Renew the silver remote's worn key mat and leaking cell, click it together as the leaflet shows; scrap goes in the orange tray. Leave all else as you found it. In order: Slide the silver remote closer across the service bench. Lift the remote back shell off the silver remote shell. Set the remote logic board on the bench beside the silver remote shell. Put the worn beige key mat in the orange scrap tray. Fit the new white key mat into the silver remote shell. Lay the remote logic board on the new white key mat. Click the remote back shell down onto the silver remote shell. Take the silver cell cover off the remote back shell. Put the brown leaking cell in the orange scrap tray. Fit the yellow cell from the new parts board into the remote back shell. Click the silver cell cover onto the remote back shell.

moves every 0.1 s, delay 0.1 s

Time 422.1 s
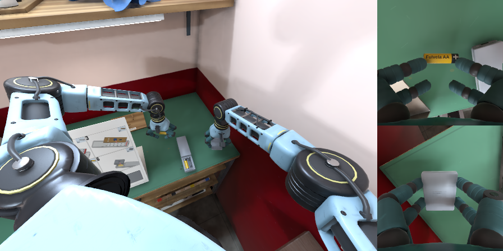C551 R534641339500600500400500504043t518470630i519529630m481529631r481470630e561565270 L470643350500600501599500488035t519527611i519476609m481479608r481521608e408556317 E531550

Ri499457476m499457478r499545476 L525499469499533500500
Ri499457476m499457478r499545476 L525499469500532500500
Ri499457476m499457478r499545476 L525499469500532500500
Ri499457476m499457478r499545476 L525500468500532500500
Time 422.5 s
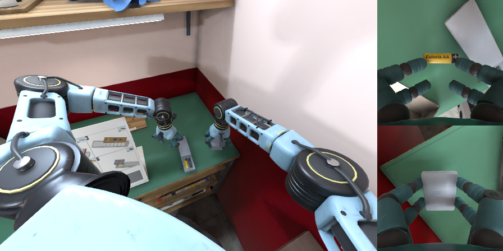C551 R534641339500600500400500504043t518470630i519529630m481529631r481470630e561565270 L478643340500600500589500453035t519527611i519476609m481479608r481521608e410556320 E531550

Ri499457476m499457478r499545476 L525500468500532500500
Ri499457476m499457478r499545476 L525499468500532500500
Ri499457476m499457478r499545476 L525499468500532500500e520500513
Ri499457476m499457478r499545476 L525499468499532500500
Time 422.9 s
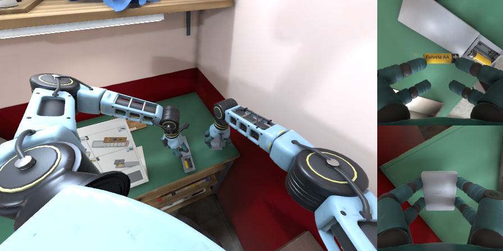C551 R534641339500600500400500504043t518470630i519529630m481529631r481470630e561565270 L486643330500600501566501425035t519527611i519476609m481479608r481521608e415557323 E531550

Ri499457476m499457478r499545476 L525500468499532500500
Ri499457476m498457478r499545476 L523502471499530500500
Ri499457476m498457478r499545476 L519506475500525499500
Ri499457476m498457478r499545476 L514508482500518499500
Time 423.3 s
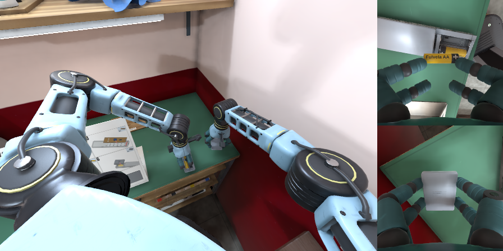C551 R534641339500600500400500504043t518470630i519529630m481529631r481470630e560566270 L493644320499600500537501407035t519527611i519476609m481479608r481521608e423558327 E531550

Ri499457476m498457478r499545476 L508506489
Ri499457476m498457478r499545476 L504503494500505500500
Ri499457476m498457478r499545476 L501501497
Ri499457476m498457478r499545476
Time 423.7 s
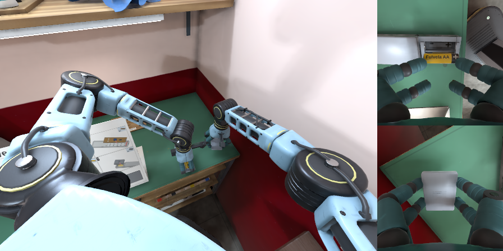C551 R534641339500600500400500504043t518470630i519529630m481529631r481470630e560566270 L496646317500600500525500403035t519527611i519476609m481479608r481521608e427559329 E531550

Ri499457476m498457478r499545476
Ri499457476m498457478r499545476
Ri499457476m498457478r499545476
Ri499457476m498457478r499545475
Ri499457476m498457478r499545475
Ri498457476m498457478r498545476 L500500500
Ri498457476m498457478r498545476
Ri498457476m498457478r498545475
Ri498457476m498457478r498545475
